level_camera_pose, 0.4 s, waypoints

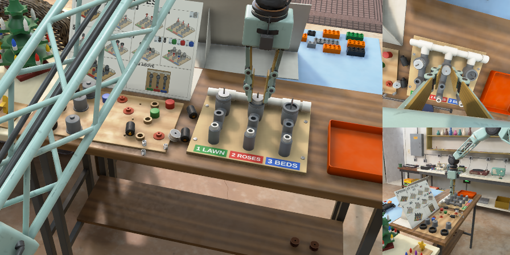R 207 760 1088, 0 100 0, 99 0 -14, 31. Base. Camera 1662, 2 63 77, 100 -3 0
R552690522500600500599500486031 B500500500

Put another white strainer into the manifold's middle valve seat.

R552691522500600500599500486028
